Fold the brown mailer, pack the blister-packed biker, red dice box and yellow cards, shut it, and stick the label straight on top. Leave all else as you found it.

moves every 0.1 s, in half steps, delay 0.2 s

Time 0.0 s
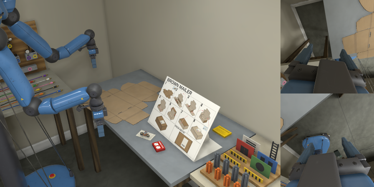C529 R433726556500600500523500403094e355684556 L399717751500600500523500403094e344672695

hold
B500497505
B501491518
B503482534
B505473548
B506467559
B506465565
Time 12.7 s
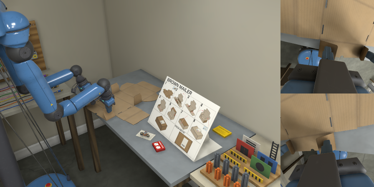C529 R436746632500595530566523428000e377696559 L405746665531595498566477429000e312697639

R496516505 L505516497498500499500
R502502501 L500502500
R508478499498500499500 L499476507502502501500
R520452498494500495500 L498452519506500505500
R541440497492500491500 L501442541508500509500
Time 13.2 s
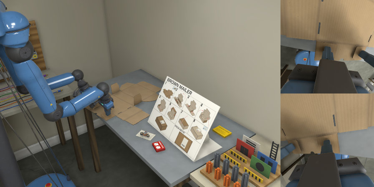C529 R434750633500595531566523428000e377696560 L407750663531595497566476428000e313697639

R561446497490500490500 L503448561510500510500
R576472507495500491500 L514472575512498504500
R576502517501500493500 L523500574508498499500
R546522513495500503500 L516522544497502508500
R512532504485498516500 L506534512486504517500
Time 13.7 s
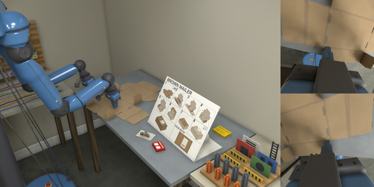C529 R449740634507596526567514427000e384693565 L409740677526596505567486427000e320696642

R494536501480496522500 L501536496481504521500
R492536501480496522500 L498536493480504522500
R494536501480496522500 L499534494480504522500
R494532501481496521500 L499532494481504521500
R496518499487496513500 L501520496487502513500
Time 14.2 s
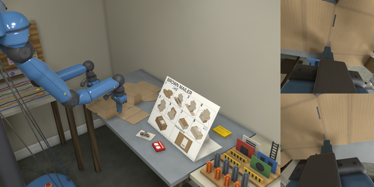C529 R451750635489599509567514427000e399684577 L410750680508599488567486427000e334690651

R498504499
hold
hold
hold
hold
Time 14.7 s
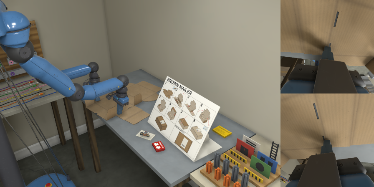C529 R451752635483598503567514427000e402681581 L410753680502598482567486427000e338688653

hold
hold
hold
hold
R476500481500506500500 L484498488500504500500
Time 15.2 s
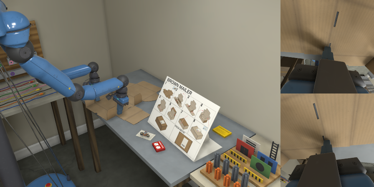C529 R451753636483598503567514427000e402681581 L410753680502598483567486427000e338688653

R455500467500510500500 L470498476500508500500
R445500459500510500500 L464500471500510500500
R445498459500510500500 L464498471500510500500
R447500458500510500500 L463500473500510500500
R448500459500510500500 L463500473500512500500
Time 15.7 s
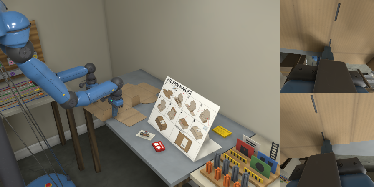C529 R440752627483599504562514422000e391689571 L403752674501598483562486423000e331692649

R447502461500510500500 L465500473500510500500
R449502462499510502500 L467500474499510502500
R463500473 L472500480
R478498485 L480500487
R492500494 L491500493500500500500
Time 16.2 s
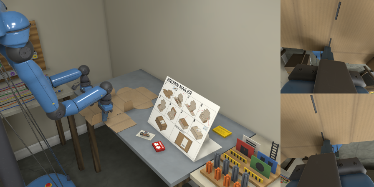C529 R427752617484599506555514418000e378695560 L394752667499598482555486418000e322695644

hold
R500500500
hold
R504498498 L503498500
R527486491501500498500 L523492503500500497500
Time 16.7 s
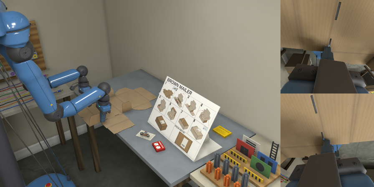C529 R426752617484598505555514418000e377696559 L393752666499598482555486418000e321695643

R549476480505502494500 L550484501501500493500
R541476471519506476500 L566486481503498487500
R519480469531510461500 L570492456505496481500
R506484489537510453500 L567492448506496479500
R501492511538510449500 L556490452505498481500
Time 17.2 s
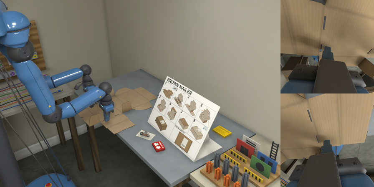C529 R434748611500598519554516417000e371697552 L407750662508598484555482418000e326694644

R492506488536510452500 L535496472501498488500
R483520451532510459500 L515500491
R473534430526508467500
R474544433520506475500 L500502500
R497556475511504486500 L498520499
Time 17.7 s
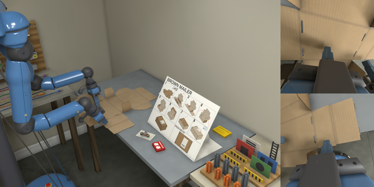C529 R432750605537582544554520418000e348696535 L415749656517598487554479419000e328694642

R524556519 L499536502
R523520526 L500530503
R507478513
R494454511
R488450518
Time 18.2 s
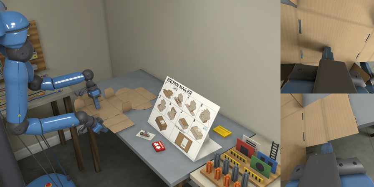C529 R433758603545575549554521418000e341694532 L415753656517598486555479419000e328694642

R484452530
R480460538
R475470544
R472480549
R474492546
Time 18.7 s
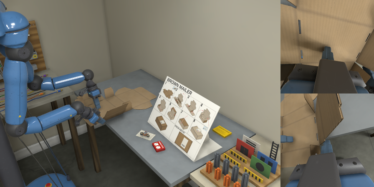C529 R428746610545575548553520418000e343694527 L415753656517598487555479419000e328694642

R483500535
R501502506
R520502475
R533514455
R531520448500498500518 L500506500
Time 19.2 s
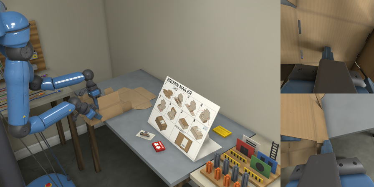C529 R425745614545575548554520418000e346694526 L415753656517598486555479419000e328694642

R503486451 L500488500500502500500
R474444456498498499540 L502472504501508498500
R465418470494488495540 L508474512502524494500
R470410489486476489540 L512490520502540494500
R480422509480462484540 L517500524504546495500
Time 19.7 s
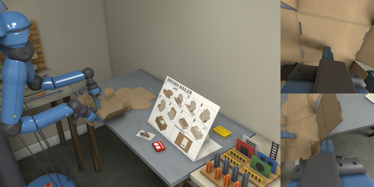C529 R425736601544575549558518421019e334691525 L416749657518597486547479414000e329693643

R485442526476452479531 L520502523504546495500
R481464541475448477500 L518502522504542495500
R470482548475448477500 L515502520504538495500
R456498552477448477500 L514502518504536495500
R447510555480448477500 L511500519502534494500
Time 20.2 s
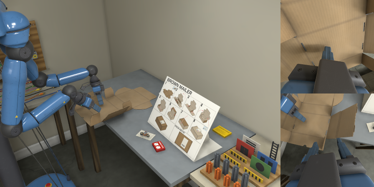C529 R418722609537578550587489452064e341692524 L420750663515597482507480402000e336690647

R440522557480448477500 L509500517501534496500
R438530558480448477500 L510502516502530497500
R437536560480446477500 L508502509501518498500
R436540559482446478500
R438546556485446478500
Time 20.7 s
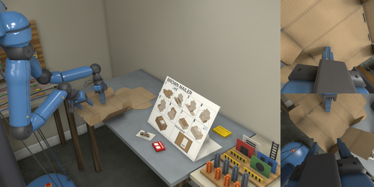C529 R402729625530580551593463504064e352694522 L423750667513597479479482404000e341687650

R446554552485448478500
R464570543486458482500
R482578532492470488500
R495552516497484495500
R499516504
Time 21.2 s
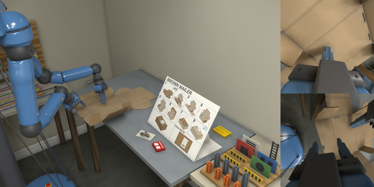C529 R390746638523582552573450546064e359696529 L423750667513597479479482404000e341687650

hold
hold
hold
R511520519508498486500 L499516504500498500500
R523540536517496475500 L499528504
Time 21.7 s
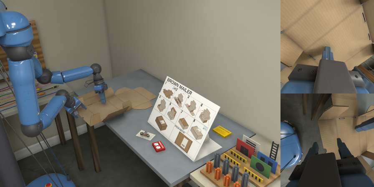C529 R390748638523582552572450548064e359696530 L423750667513597479479482404000e341687650

R525542543518498474500 L499520504500498500500
R526532541515500478500
R519508528500500500500
R511486511484500523500
R505476507476500537500
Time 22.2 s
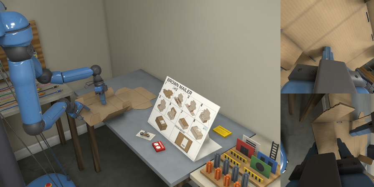C529 R396756647534572560563435543065e361697535 L423753668514597479481482404000e341687650

R507474508472500542500 L498510499502500501500
R510476510471500543500
R514478514470500545500
R519480518470500545500
R524480519472500542482 L495514496
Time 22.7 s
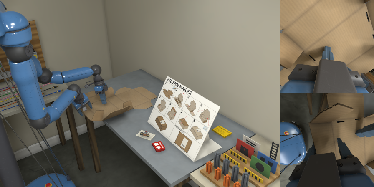C529 R397751648502592538580476555066e365697552 L424753668515597481481484403000e342687650

R517484514483500528500
R509492507494500511466
R503496502
R503494502500500500460
R503496502500500500467
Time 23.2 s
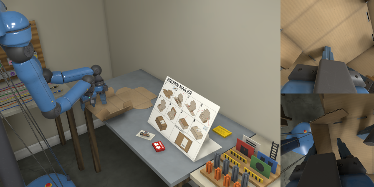C529 R399748650482595526582500557056e373695565 L424753668514597481481484403000e342687650

R505496504500500500466
R503496502
R498496499 L496504499
L491470508
L485434519500494497500
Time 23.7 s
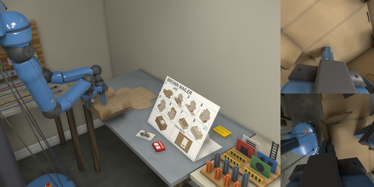C529 R400746651483595527582499557008e373695565 L423753668514597480481483403000e341687650

L476420527506478489500
R497500498 L468428531511464483500
L470448538510454477500
L475466544510448472500
L467484551508446468500
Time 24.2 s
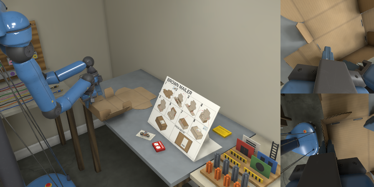C529 R400746651483595526582499557008e373695565 L417737675526596489499489401000e332691648

L452496548505450468500
L431512535502458471500
L416524515501466476500
L410532498501474480500
L410536488501480483500
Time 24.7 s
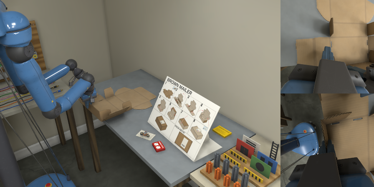C529 R400746651483595526582500557007e373695565 L401736686552584513542487410000e304698636

L415542481500482484500
L420548475501484486500
L436558468501488488500
L455564464499490492500
L476542476
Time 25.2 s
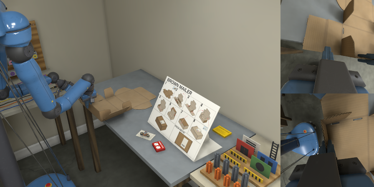C529 R400746651483595526582499557007e373695565 L379749680561576522554481418000e281694618

hold
hold
hold
L500500500
hold
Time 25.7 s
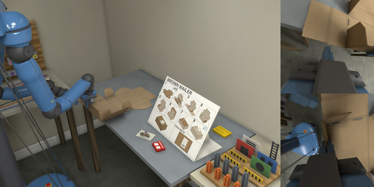C529 R400746651482595526582500557007e373695565 L376754677562575523555479419000e277692616

R499500502
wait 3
R500502500 L525528510
L546550516
L535520510
L513474500
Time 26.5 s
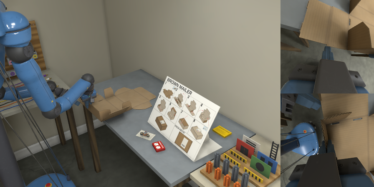C529 R400746651483595526582499557007e373695565 L380758678562575523555479419000e279693618

L507450491
L512446482
L520452472
L524458466
L527468463
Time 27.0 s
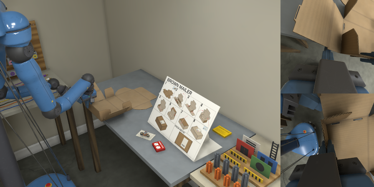C529 R400746651483595527583499556007e373695565 L385750675562575523556479419000e280694622

L523480467
L501500498
L478508528500500497523
L458478518
L452434493502502501540
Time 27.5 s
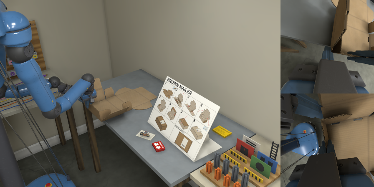C529 R400746651483595526583499556007e373695565 L387746672562575523556479419000e279694625

L470406486503506505540
L495402493508512509540
L520420498518526519540
L533444500525542530540
L542470508527548534540
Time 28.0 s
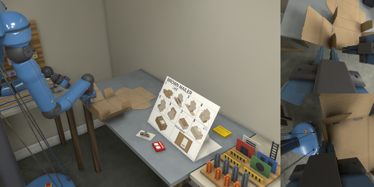C529 R400746651483595526582499557007e373695565 L381725671559578522547489413037e277693622

L546490516527550534540
L551500525525552533528
L556500532524554531500
L561500538519554531500
L567502541516554531500
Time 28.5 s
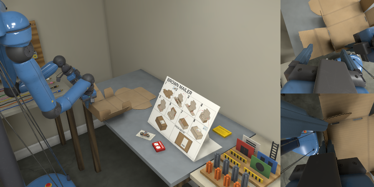C529 R400746651483595526582500557007e373695565 L395721676542589518499520402094e302698635

L573508543515556530500
L580514540515558530500
L584524536512558527500
L586534530510558526500
L575550524507552523500
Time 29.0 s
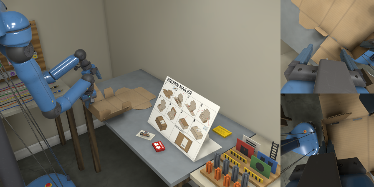C529 R400746651483595526582500557007e373695565 L416725687524596512442524422094e332691649

L562568516505540517500
L533588506502522507500
L510594500502508501500
L498562499
L496522499
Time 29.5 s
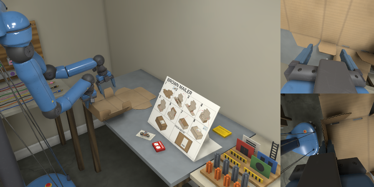C529 R400746651482595526582500557007e373695565 L429745691513599509419516444094e348683654

hold
hold
L494502495502500497500
L486502489505500494500
L482492488507500488500
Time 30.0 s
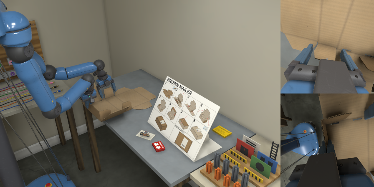C529 R400746651482595526582500557007e373695565 L428748691515598511419518444094e346684653

L482482488511500483500
L481478485512500482500
L478476483511500483494
L472472480505500494500
R503498502 L469470478495500506486
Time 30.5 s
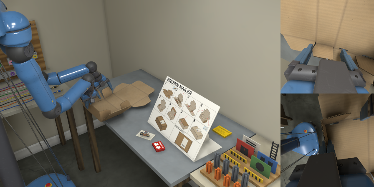C529 R399746650481595525582501558007e373695565 L423743687529594520423535447094e332692647

L467472477488500518500
L465474477483500525481
L463482476479500529500
L463490476478500531500
L465500477483500528500
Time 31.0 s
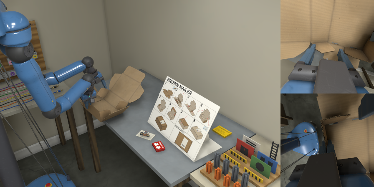C529 R399746650481595525581501558007e373695565 L416736682517598512419521445076e332692646

L469508478487500520500
L474518482490498513500
L480526487494498508490
L486528492
L491528495
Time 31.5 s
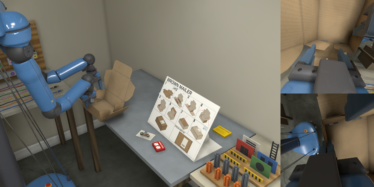C529 R399746650482595525581500558007e373695565 L409734677503600501418503443075e335690648

hold
hold
hold
hold
hold
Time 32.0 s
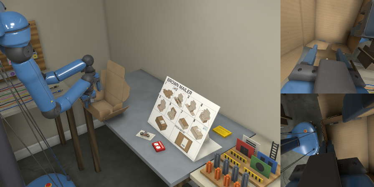C529 R399746650482595526582500558007e373695565 L407735676502600501418503443064e333691647

hold
L494520501
L491520498496498505500
L491520498
L491516498496498505500
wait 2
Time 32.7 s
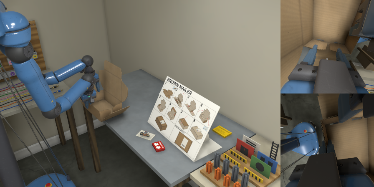C529 R400746651482595526582500558007e373695565 L406736676502600501418502442065e332692647

L497512500499498504500
hold
hold
R502498501500502500515
hold
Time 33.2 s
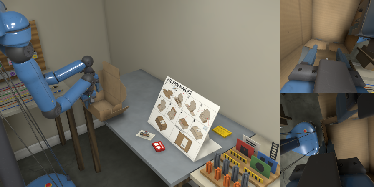C529 R399746651482595526582500558007e373695565 L405736676501600501419501442065e332692646

hold
hold
R501494498499502502500
R509458489
R516416480500500500478
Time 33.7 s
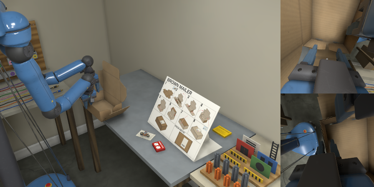C529 R400745650483595526582500557022e373695565 L405736675500600501419501442065e332692646

R519398476
R523402475502504497500
R547426463509522492500
R569454448516542487500
R582480438521552486500
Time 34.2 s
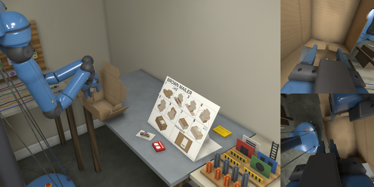C529 R405723644486595529584496554011e374695565 L405736675500600501419501442065e332692647

R588496434524552489500
R589498433525552494500
R587492431523554503500
R584488429518556516500
R581488426512554527500
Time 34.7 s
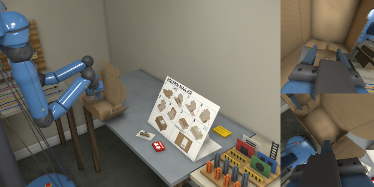C529 R430717625514586550599484501000e366698548 L405736675500600501419501441065e332692647

R576494430503552535500
R572504435496550543500
R568516437490546548500
R561528439484544549500
R557544443480542548500
